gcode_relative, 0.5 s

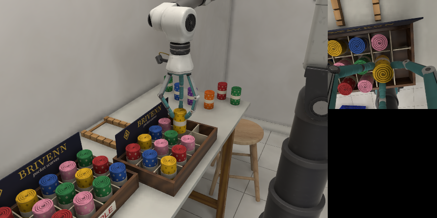R 383 -18 129, 0 0 -100, -60 -80 0, 38, tips 0 -24 199, 22 13 200, -22 13 199. Base. Camera 28 640 531, 48 -75 -46, -85 -53 -2

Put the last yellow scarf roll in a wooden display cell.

G91 G1 X-1.7 Y0.0 Z-38.8 A-1.3 B0.5 C0.0 S23.1
